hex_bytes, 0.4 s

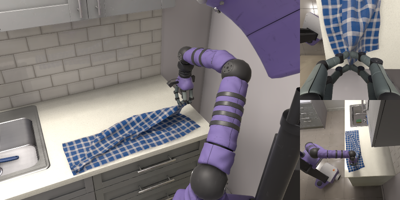R 162 820 1176, 1 100 0, -45 0 90, 0, tips 19 -8 145, 18 8 144, -18 7 144, -18 -8 144. Camera 1860, 0 57 82, 100 0 0

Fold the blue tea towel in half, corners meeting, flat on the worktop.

6FE60DA707E880E674FFF800800800800800800800800800800800800
